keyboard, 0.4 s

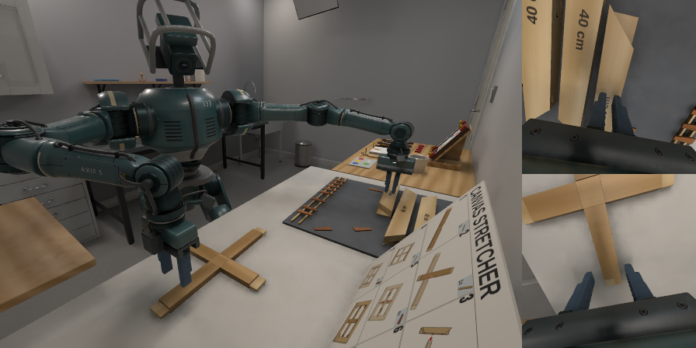R -170 357 388, 0 100 0, 81 0 -58, 50. L 465 359 800, 0 100 0, -82 0 57, 11. Base. Camera 422, 0 35 94, 100 0 0

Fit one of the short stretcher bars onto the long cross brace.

L> a10 r1 s16 q1 z36
